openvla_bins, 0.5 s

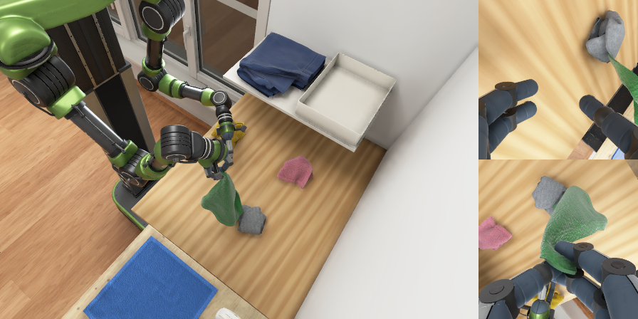R -57 39 949, 16 48 87, -92 38 -4, 0, tips 0 1 142, 12 5 148, -12 -5 144. L -42 -12 1291, 8 93 37, 19 35 -92, 39, tips 0 29 146, 12 -27 147, -12 -28 146. Base. Camera 1241, 5 -52 -85

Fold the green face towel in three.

128 128 128 128 128 128 0 128 128 128 128 128 128 128 128 128 128 128 128 128 128 128 79 128 128 128 128 128 128 128 128 128 128 128 128
